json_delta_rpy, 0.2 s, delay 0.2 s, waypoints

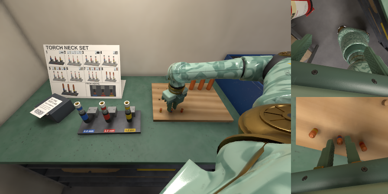R 375 -411 50, -1 -1 -100, -17 -99 1, 24. L 383 290 299, 0 0 -100, 0 -100 0, 110. Base. Head -40 44. Camera 156 -53 511, 55 -46 -69, -64 -77 0

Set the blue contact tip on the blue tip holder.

{"right": {"position": {"x": 0.2, "y": -0.8, "z": -8.6}, "rotation": {"roll": -0.2, "pitch": -0.2, "yaw": 0.2}}, "left": {"position": {"x": 0.2, "y": 0.8, "z": 0.5}}, "base": {"forward": 0.1, "left": 0.3, "turn_left": 0.0}, "head": {"pan": 0.2, "tilt": 0.1}}
